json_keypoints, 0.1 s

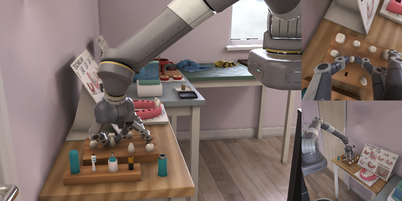R 604 148 52, 18 -44 -88, -88 -47 5, 13, tips 0 -19 175, 30 110 169, 0 17 177, -30 110 168. Base. Camera 410 1018 435, 8 -96 -28, -100 -8 -2
{"arm": {"points": [582.0, 200.1, 157.5, 618.4, 155.4, 50.9, 589.6, 140.0, 52.6], "thumb": [0.0, -18.6, 175.5], "index": [30.3, 109.8, 168.9], "middle": [0.0, 17.4, 177.4], "ring": [-30.3, 110.3, 168.1]}, "base": [0.0, 0.0, 0.000]}

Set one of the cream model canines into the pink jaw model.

{"arm": {"points": [582.1, 199.3, 162.3, 612.8, 151.6, 56.1, 595.2, 142.2, 57.1], "thumb": [0.0, -12.9, 173.6], "index": [30.3, 105.4, 171.1], "middle": [0.0, 9.6, 174.4], "ring": [-30.3, 102.3, 173.1]}, "base": [0.2, 0.0, 0.000]}
